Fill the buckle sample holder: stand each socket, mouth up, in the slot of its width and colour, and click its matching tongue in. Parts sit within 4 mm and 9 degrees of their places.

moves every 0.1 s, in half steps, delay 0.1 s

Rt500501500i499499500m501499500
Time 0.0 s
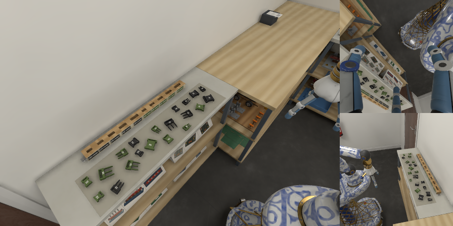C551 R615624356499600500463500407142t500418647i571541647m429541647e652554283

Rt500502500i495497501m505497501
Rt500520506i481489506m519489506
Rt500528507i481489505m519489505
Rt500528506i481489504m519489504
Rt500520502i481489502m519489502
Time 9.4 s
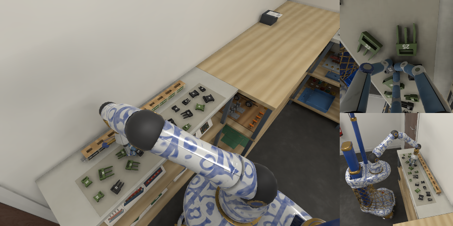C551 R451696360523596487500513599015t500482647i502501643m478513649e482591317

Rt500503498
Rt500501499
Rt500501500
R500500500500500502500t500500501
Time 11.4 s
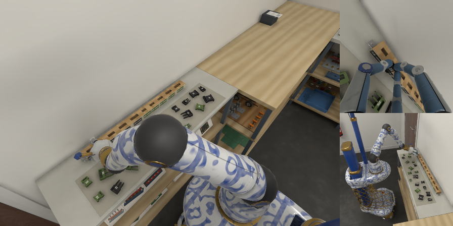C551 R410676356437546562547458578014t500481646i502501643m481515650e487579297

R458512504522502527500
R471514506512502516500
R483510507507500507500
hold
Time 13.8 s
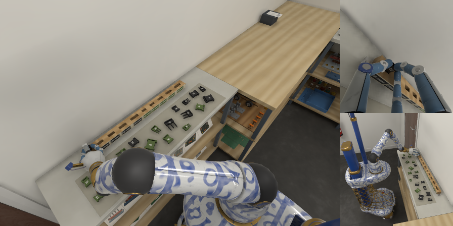C551 R402683356442530576560452564014t500481646i502501643m480515650e477595292

R498508498
R500506500502500498500
R500504500
hold
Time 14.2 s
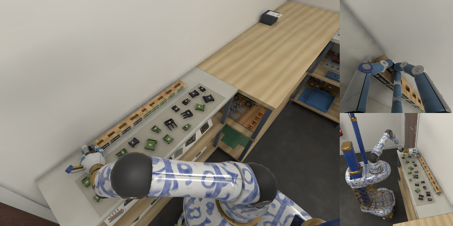C551 R401685356443529577559449563014t500481646i502501643m480515650e477597292

hold
hold
Rt500497499m494497499
hold
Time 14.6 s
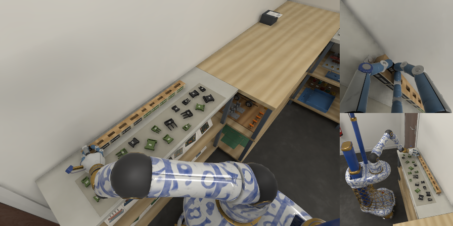C551 R401685356443529577559449563015t500481646i502501643m480514649e477597292

Rt500496499
Rt500495500m495498499
Rt500495501m497501499
Rt500497501m498503499
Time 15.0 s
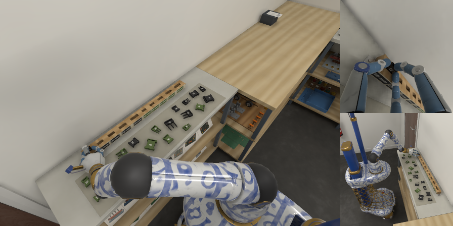C551 R401685356443529577559449563021t500475645i502501643m475512648e477597292

Rm499504499
Rm501504499
Rm503501499
Rm502498499
Rm502497500
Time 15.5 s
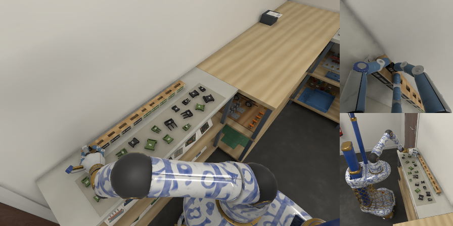C551 R401685356443529577559449563022t500474646i502501643m476516647e477597292

Rm501498500
R504498497
R514490484495496495500t500500501
R523482466490488487500
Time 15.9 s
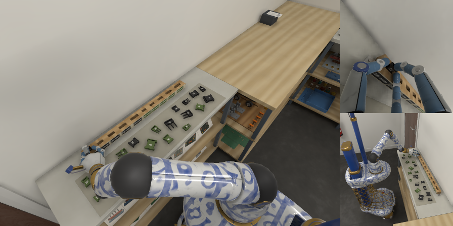C551 R402685356443529577559449563021t500474646i502501643m477514646e478595291

R530482453480474475500
R531486445473462464500
R528490441467454456500
R524494440467448452500
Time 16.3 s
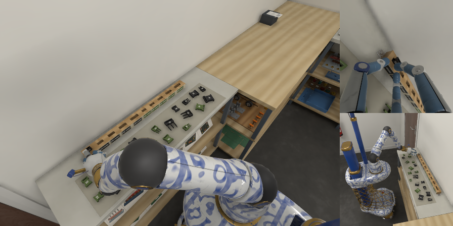C551 R407682346437548562538450578021t500474647i502501643m477514646e485582294

R522498440471442450500
R518498443477440451500
R514500443485436450500
R512502446493436451500
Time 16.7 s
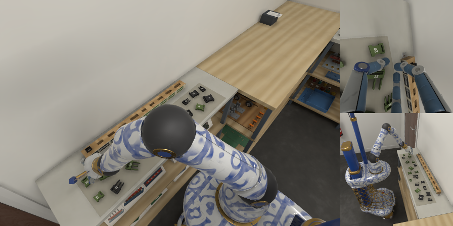C551 R411683331444580521483464592021t500474647i502501643m477514646e497569304

R511504448499434450500
R509506448505434449500
R505508451511436450500
R503508451515438451500
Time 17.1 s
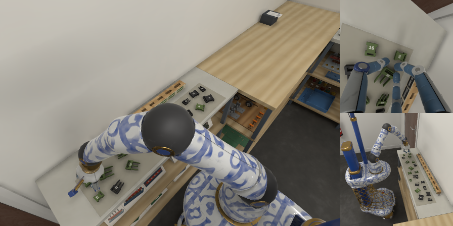C551 R414684320467594502438477575021t500474647i502501643m477514646e494572302

R505510453519440453500
R506514455524444454500
R504516459522452458500
R501520465521462463500
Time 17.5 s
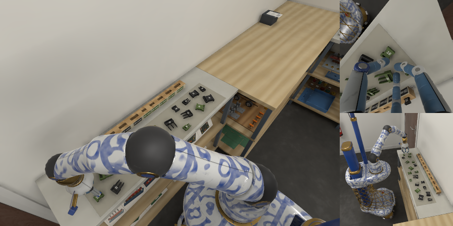C551 R416686310498600507408496539021t500474647i502501643m477514646e486581295

R501522476514476474500
R502522484508486485500
R503514493503494493500
hold
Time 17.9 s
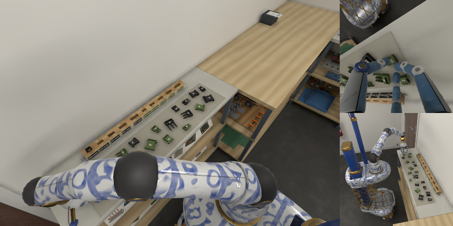C551 R417691305516597520403512519021t500474647i502501643m477514646e479593289

hold
R500500500
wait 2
R502502498
R501504496
R503506492500500498500
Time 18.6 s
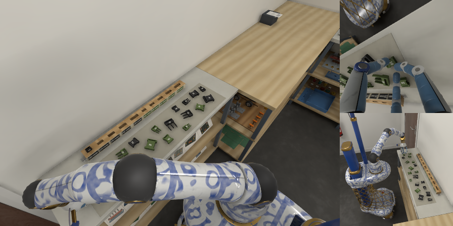C551 R417692304516597520403512519021t500474647i502501643m477514646e479593289

R501508494
R502512498
R500512500
R500510500
